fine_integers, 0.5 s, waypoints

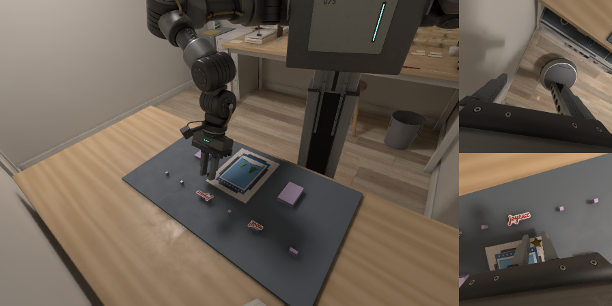R 578 -287 50, 37 -9 -93, -26 -97 0, 24. L 307 429 275, 0 0 -100, 0 -100 0, 110. Camera 976 -5 516, -69 -35 -64, -40 91 -8
57841,-28663,5048,30129,-3971,5910,2399,30652,42875,27539,-31399,27,7,11000

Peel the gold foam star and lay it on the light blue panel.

53549,-19852,4248,30128,-3895,5932,2204,30634,42845,27561,-31408,26,1,11000
